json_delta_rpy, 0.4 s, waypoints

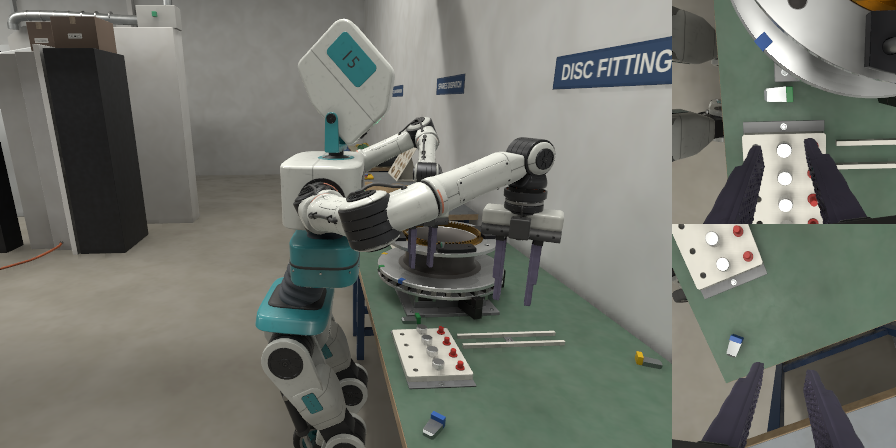R 440 -420 313, 0 0 -100, 93 -37 0, 42. L 314 -17 215, -1 1 -100, 97 26 0, 42. Base. Camera 182 -1173 665, -9 96 -28, 100 9 -1

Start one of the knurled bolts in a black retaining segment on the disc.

{"right": {"position": {"x": -0.1, "y": 0.0, "z": -0.5}}, "left": {"position": {"x": 6.0, "y": -55.4, "z": -136.9}, "rotation": {"roll": -0.4, "pitch": -0.1, "yaw": 20.6}}, "base": {"forward": -0.2, "left": 0.0, "turn_left": 0.0}}
